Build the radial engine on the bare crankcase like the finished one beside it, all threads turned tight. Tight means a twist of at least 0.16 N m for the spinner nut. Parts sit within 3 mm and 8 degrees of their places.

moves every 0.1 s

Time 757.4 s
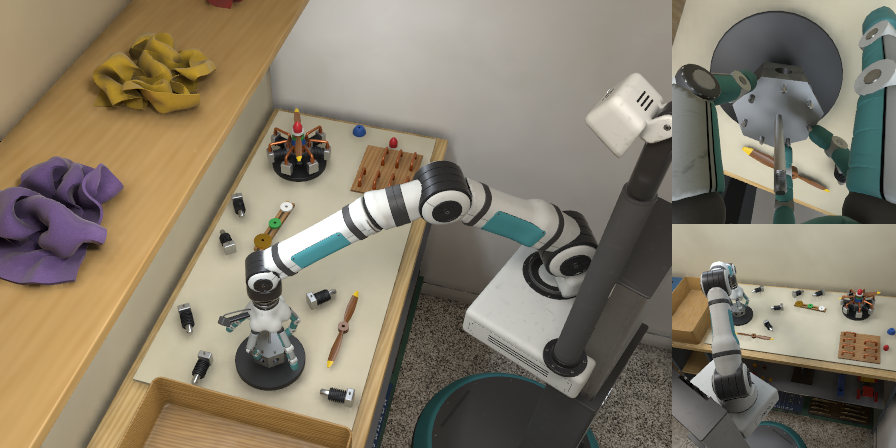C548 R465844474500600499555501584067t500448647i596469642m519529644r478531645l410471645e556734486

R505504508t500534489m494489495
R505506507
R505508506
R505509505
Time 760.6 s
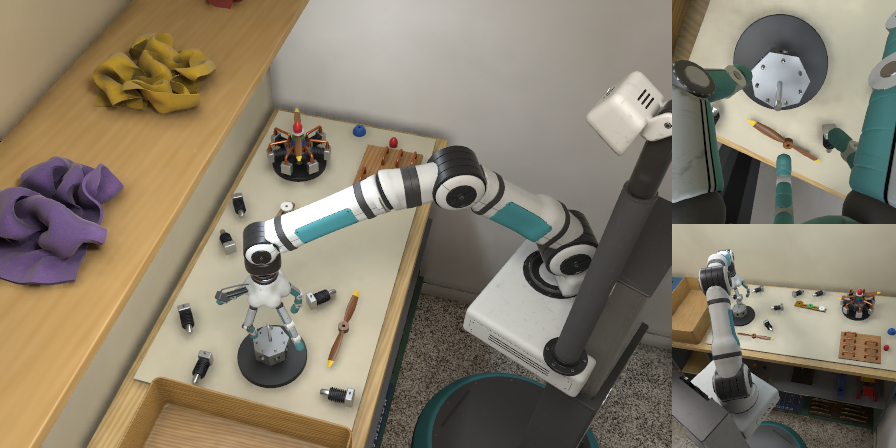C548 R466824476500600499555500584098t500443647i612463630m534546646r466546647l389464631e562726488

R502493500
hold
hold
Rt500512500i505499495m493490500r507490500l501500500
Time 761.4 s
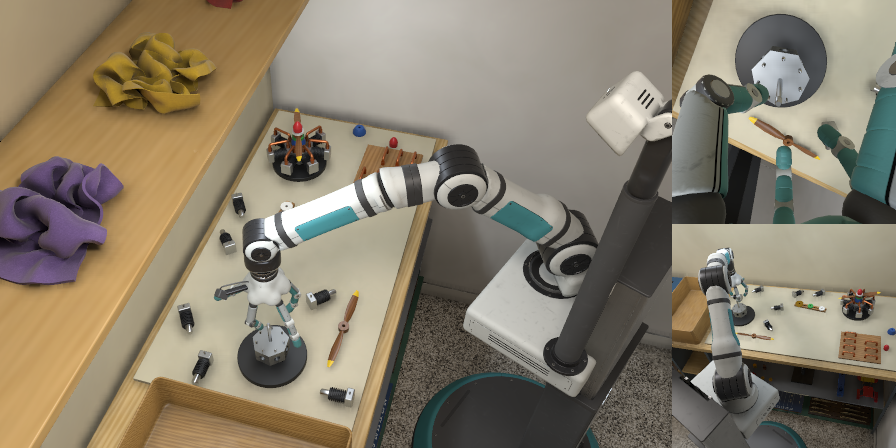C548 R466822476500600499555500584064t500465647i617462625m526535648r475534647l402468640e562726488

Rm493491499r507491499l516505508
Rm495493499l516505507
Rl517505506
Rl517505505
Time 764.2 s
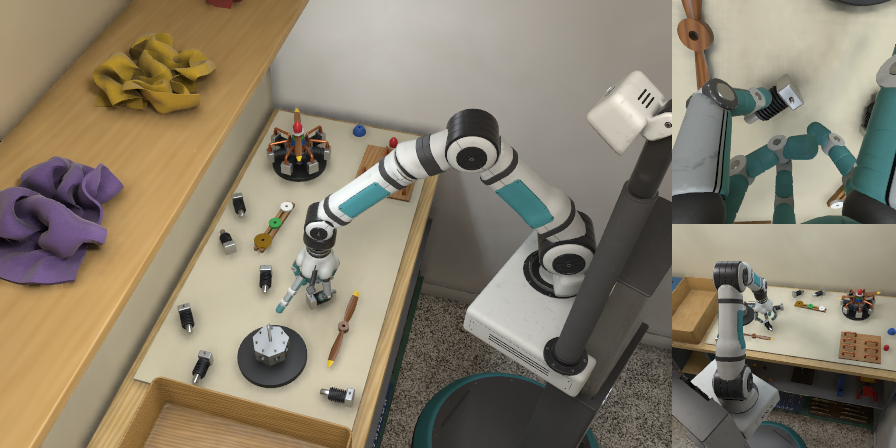C548 R491849516493600503454494589049t500467647i617462625m519526647r481527647l518506608e570718504

Rl504501490
Rl502501491
Rl501500493
Rl500500494
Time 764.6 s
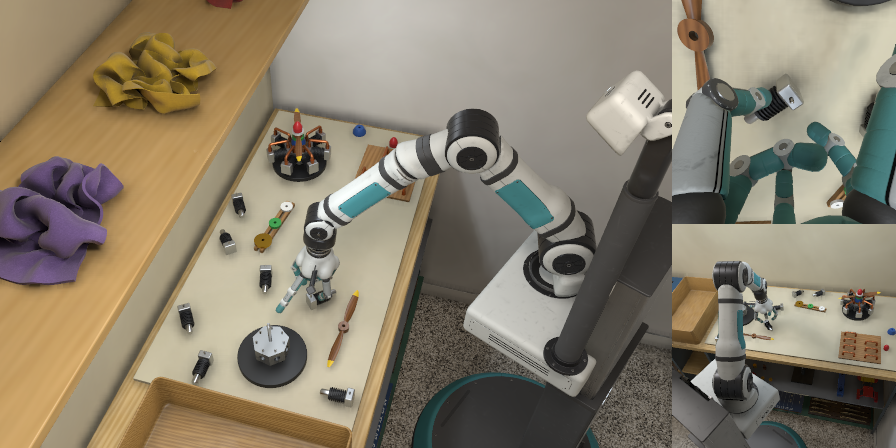C548 R491849516493600503454494589049t500467647i617462625m519526647r481527647l521507597e570718504

Rl499500495
hold
hold
hold
R501508500
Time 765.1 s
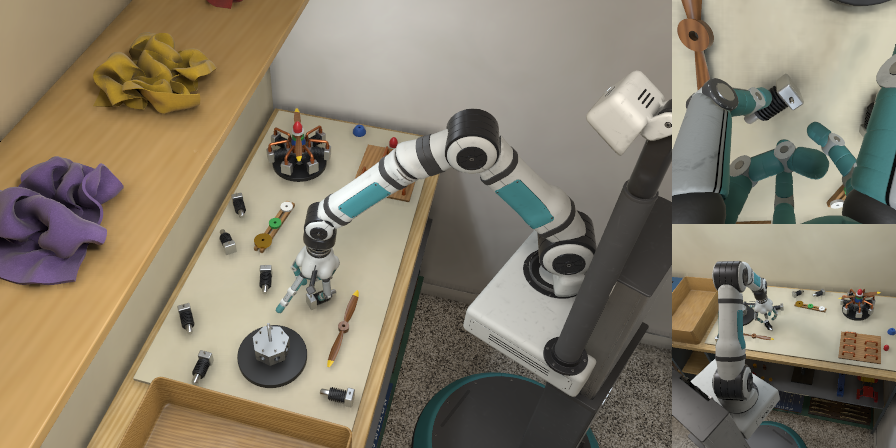C548 R491849516493600503454494589049t500467647i617462625m519526647r481527647l520507593e570718504

R502517500499499500500
R502520500
R501517500
R501513500
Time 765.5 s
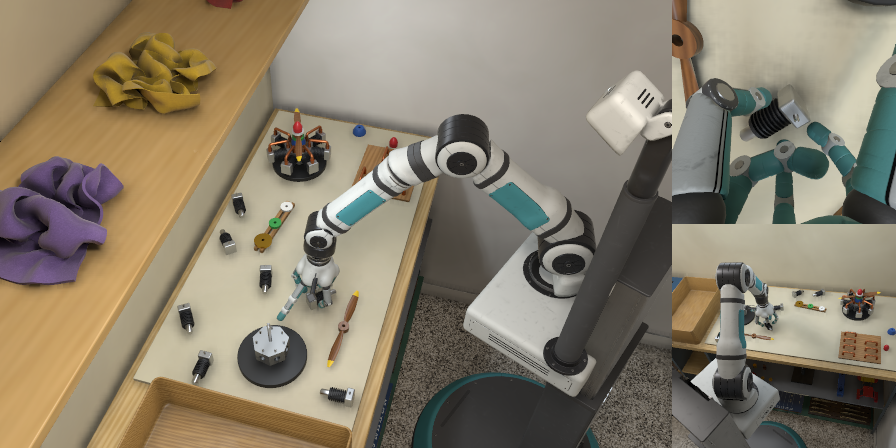C548 R491858516493600502454495588049t500467647i617462625m519526647r481527647l520507593e566721504

R501510500
R502506500
R502503500
hold
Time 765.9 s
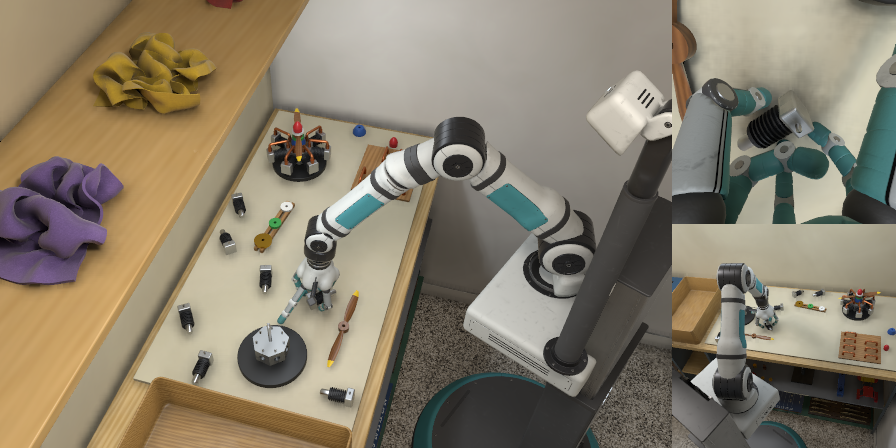C548 R491860516493600502454495588049t500467647i617462625m519526647r481527647l520507593e565723505

R501500500
hold
hold
Rt500510500m495494501r504494501
hold
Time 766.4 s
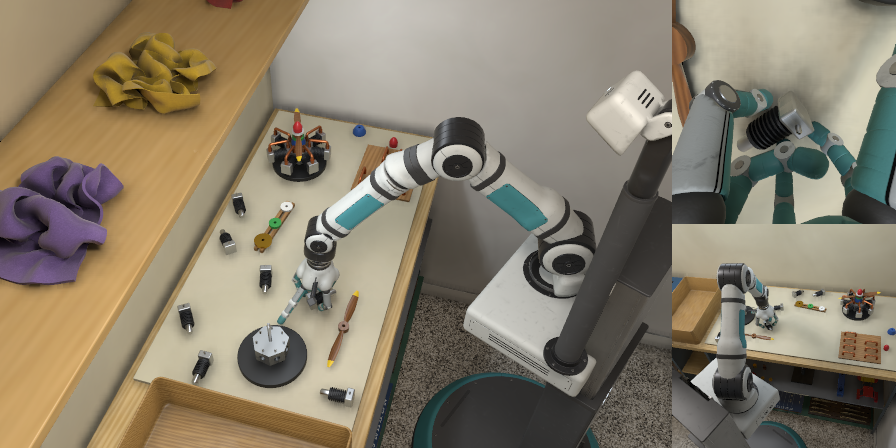C548 R491861516493600502454495588043t500472647i617462625m518524647r482525647l520507593e565723505

Rm495493500r505493500
Rt500504499m497495499r504495499
Rt500505498m496494498r503495499
Rt500507498m495492497r504493498
Rt500508497m494490496r505491497
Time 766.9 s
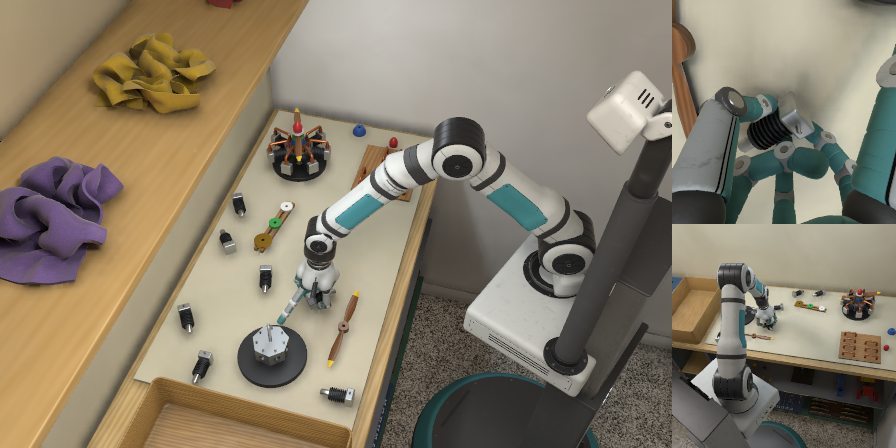C548 R491861516493600502454495588033t500476647i617462625m514520648r486521648l520507593e565723505

Rt500509496m493489495r505489496
Rt500511494m494489493r505489494
Rt500513493m495489494r505489494
hold
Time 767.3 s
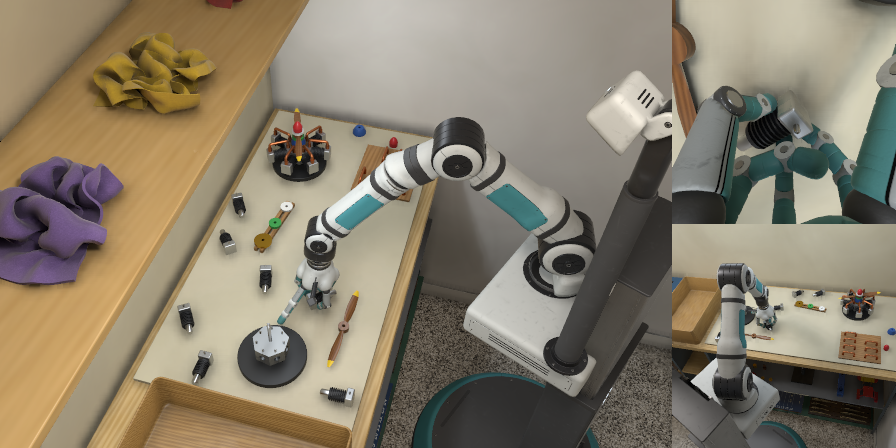C548 R491861516493600502454495588029t500475647i617462625m512518646r488518647l520507593e565723505

hold
R501491500
R501481500
R499467498500501500500
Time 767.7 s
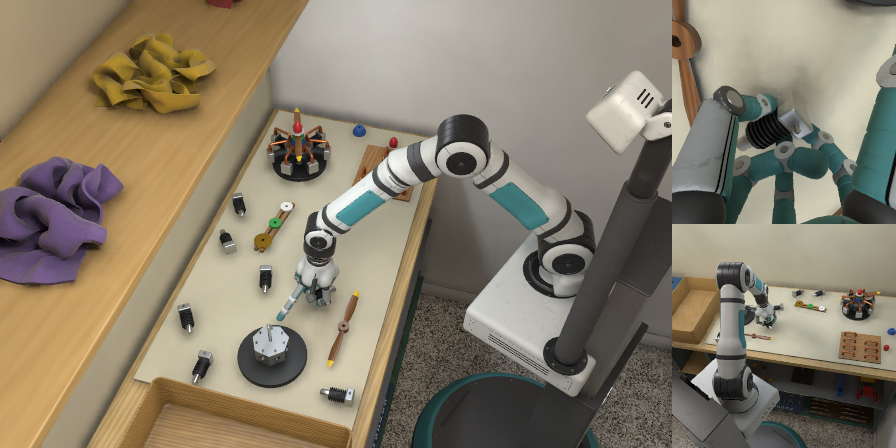C548 R491856515493600502454495588029t500475647i617462625m512518646r488518647l520507593e566722504

R495456494
R484449485500502500500
R472449475500504499500
R461454466499506499500
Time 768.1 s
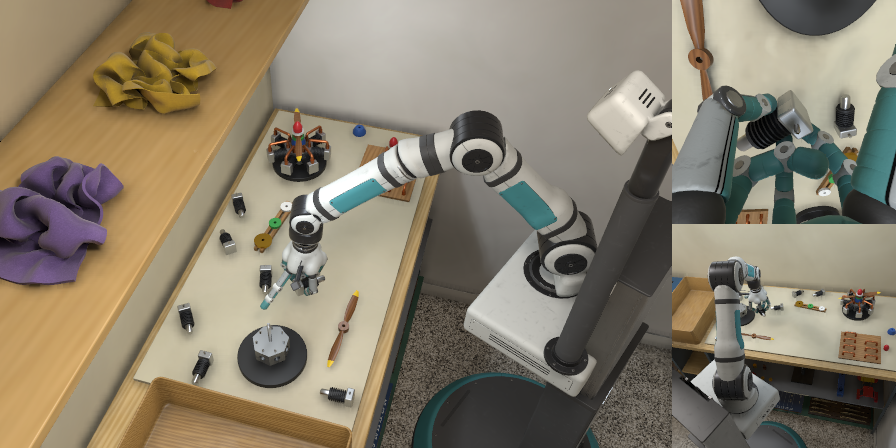C548 R481834507493600502458495591029t500475647i617462625m512518646r488518647l520507593e572716500

R454462460499508499500
R452476457500508500500
R452489457500508500500
R455499460499507500500
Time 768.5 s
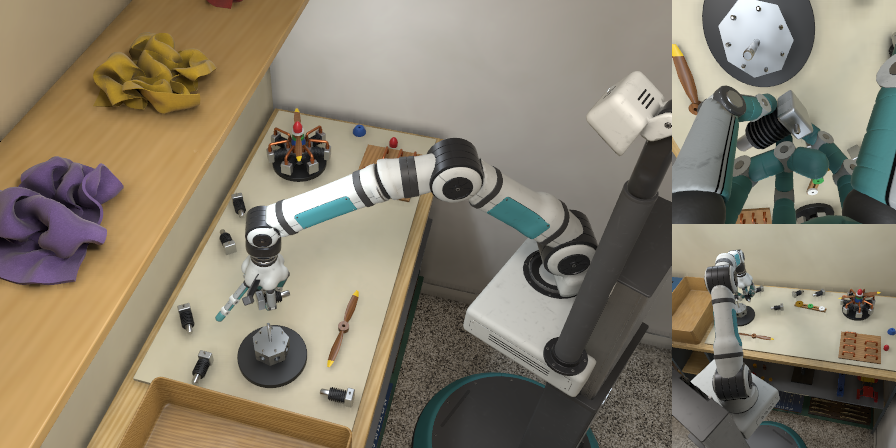C548 R460826489495600502469496595029t500475647i617462625m512518646r488518647l520507593e562726493

R458503463499507500500
R465509469500506501500
R473516476500504501500
R477520480499503501500
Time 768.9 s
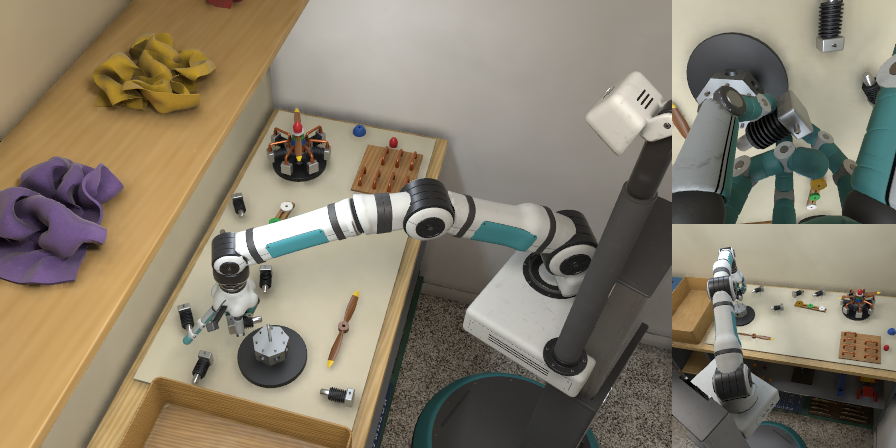C548 R446832476496600503477497597029t500475647i617462625m512518646r488518647l520507593e549746486

R479523482499503501500
R485530485500503501500
R490535490500502501500
R495531495
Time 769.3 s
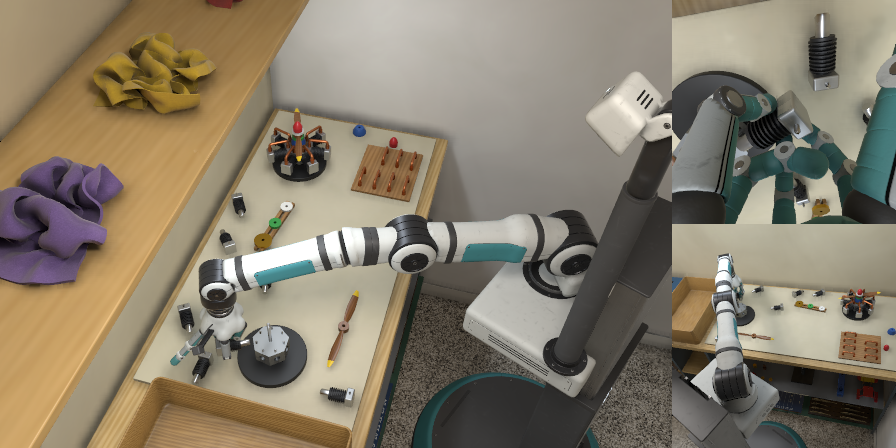C548 R439844470496600503480497598029t500475647i617462625m512518646r488518647l520507593e543769483

R499522498
R502511500
hold
hold
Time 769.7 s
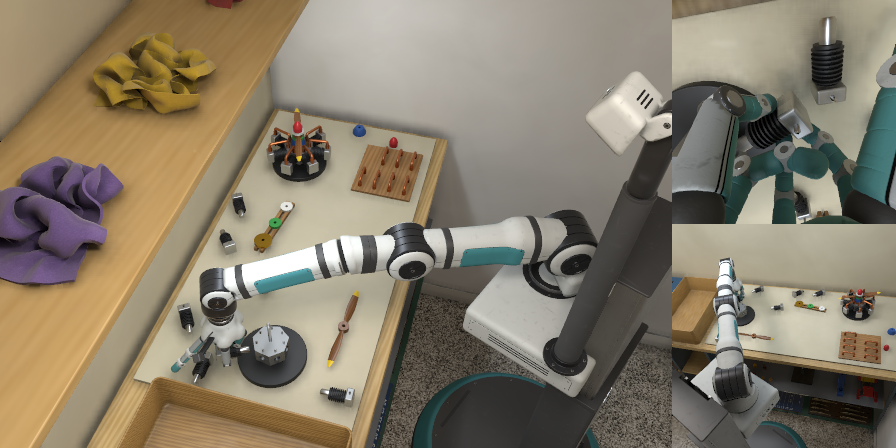C548 R439851470495600502480497598029t500475647i617462625m512518646r488518647l520507593e542775483

hold
hold
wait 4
R506498501500501500500
R508498501
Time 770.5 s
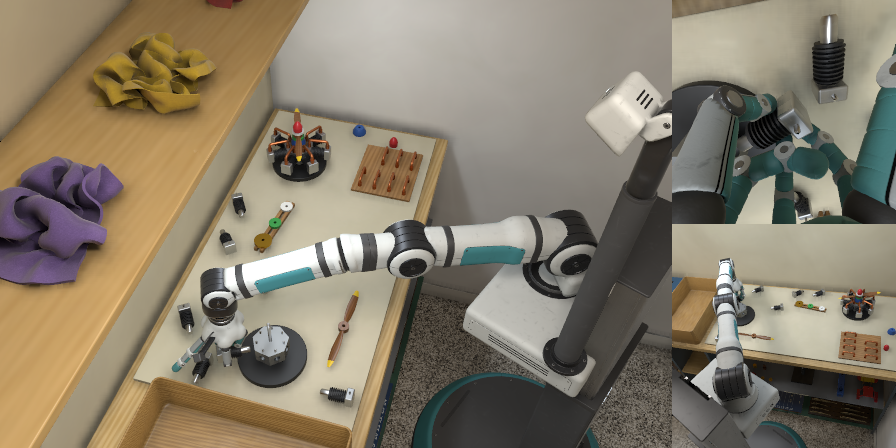C548 R439851470495600502481497598029t500475647i617462625m512518646r488518647l520507593e543773483

R509497501
R510498502
R510498502
R511498502500500499500
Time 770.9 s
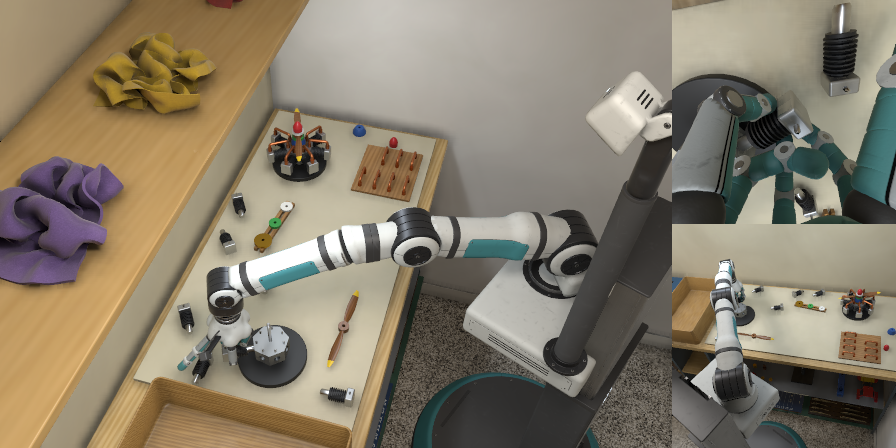C548 R443851471495600502481497598029t500475647i617462625m512518646r488518647l520507593e544764483

R511498502
R511498502
R509498502
R508498501
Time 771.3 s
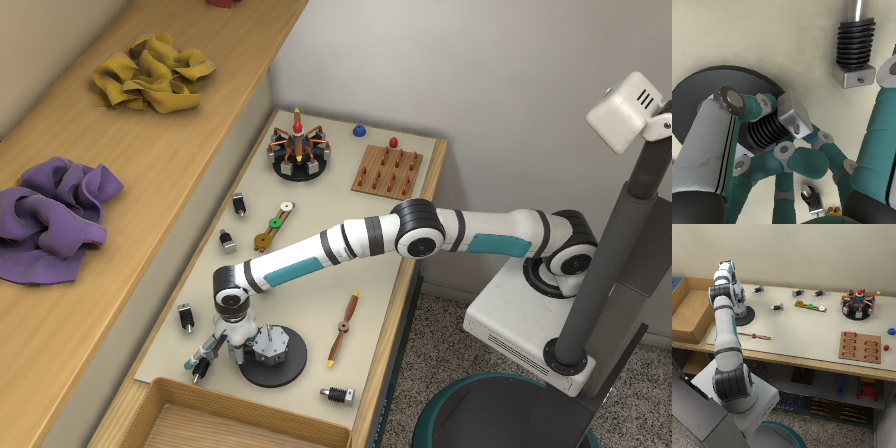C548 R446851471496600502481497598029t500475647i617462625m512518646r488518647l520507593e546758483

hold
R504498500
hold
hold
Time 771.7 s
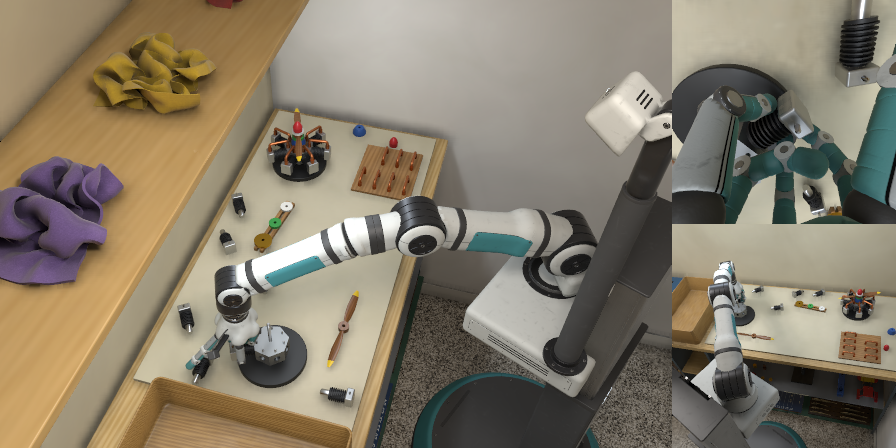C548 R447851471496600502481497598029t500475647i617462625m512518646r488518647l520507593e546756483

Rt500490500m504506499r496506499
Rt500488498
Rt500490496m504506499r495506499
Rt500491499m506507500r494507500
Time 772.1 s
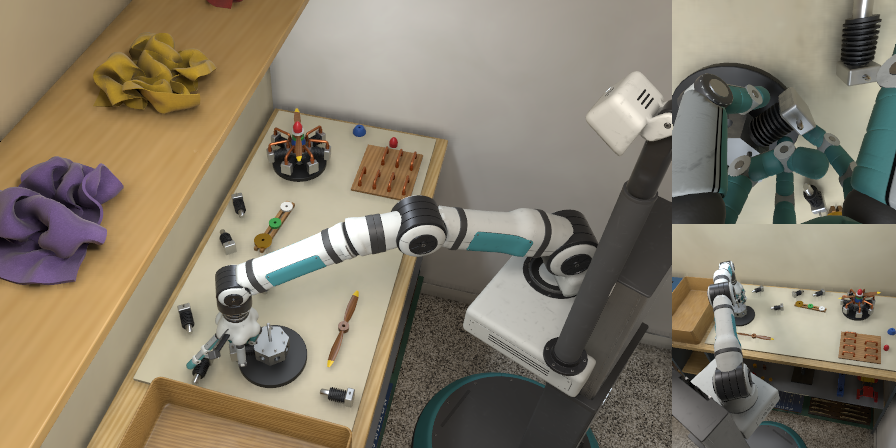C548 R447851471496600502481497598045t500465644i617462625m516523645r484523645l520507593e546756484

Rt500498501m505506501r494506501
Rt500501502r496504501
Rm502502501
Rt500503501
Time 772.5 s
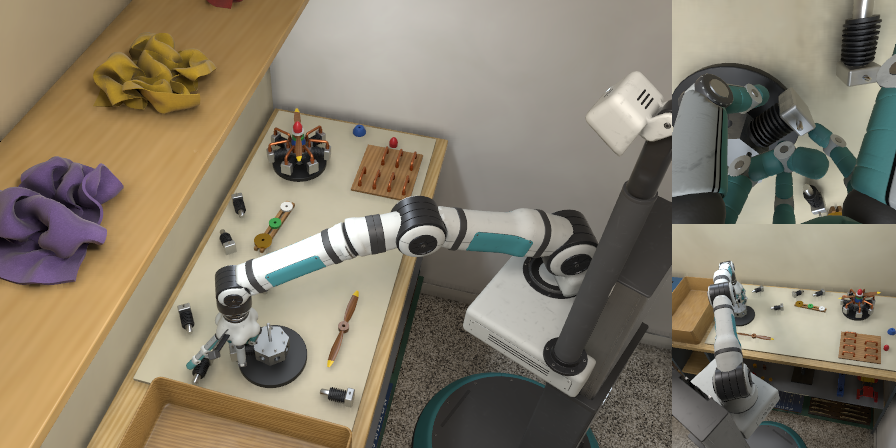C548 R447851471496600502481497598054t500465646i617462625m520528646r480528646l520507593e546756483

hold
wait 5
R501499500
hold
hold
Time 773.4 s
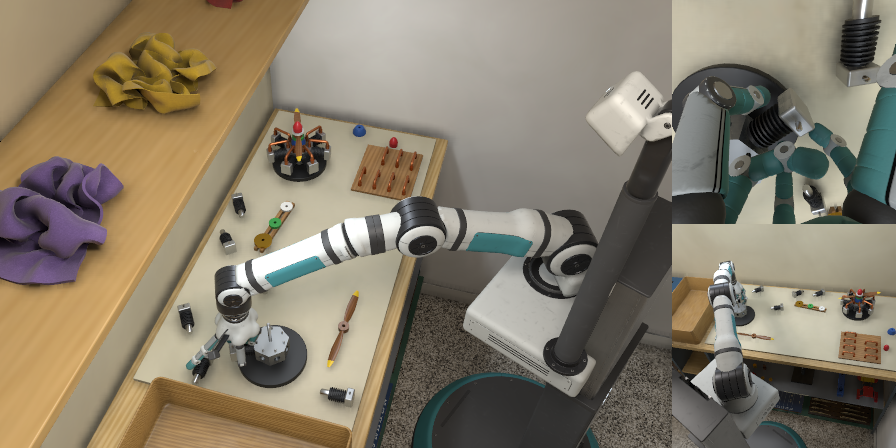C548 R447851471496600502481497598053t500466647i617462625m520528646r480528646l520507593e546756483

hold
R501491500
R501482500
R502468500
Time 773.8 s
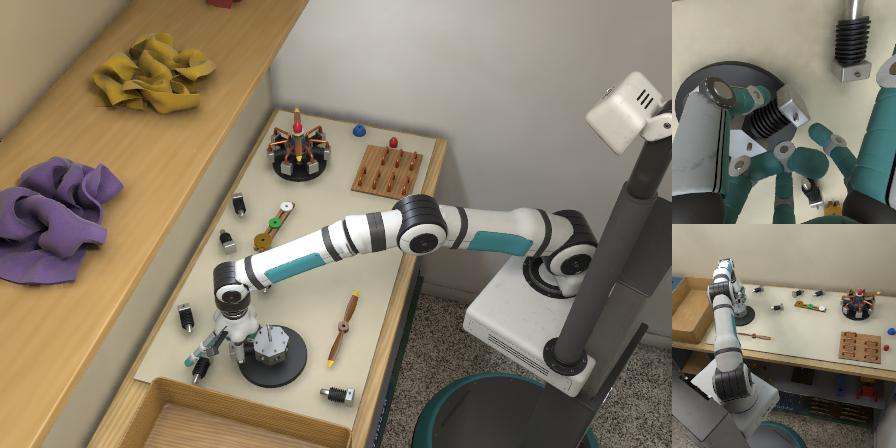C548 R447846471496600502481497598053t500466647i617462625m520528646r480528646l520507593e546755484

R503458500
R504451500
R508450498500501500500
R519455493499504502500
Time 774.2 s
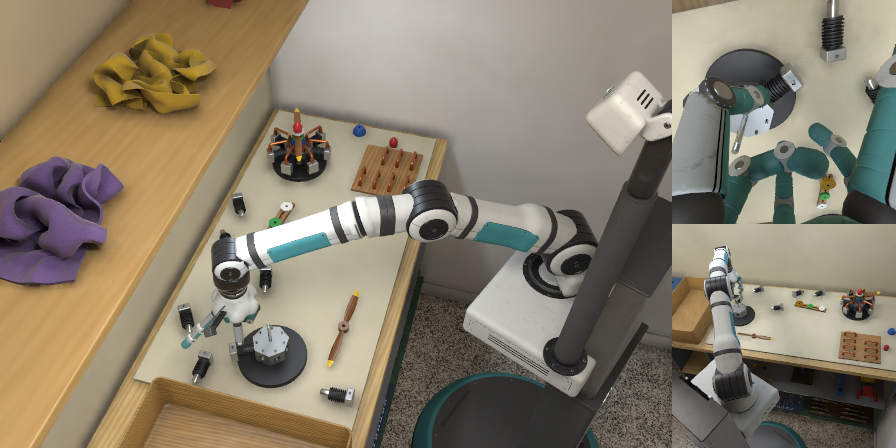C548 R448828471496600502482497598053t500466647i617462625m520528646r480528646l520507593e550745484

R531464488499506503500
R541478484498507503500
R546491482498508503500
R549502481498509504500
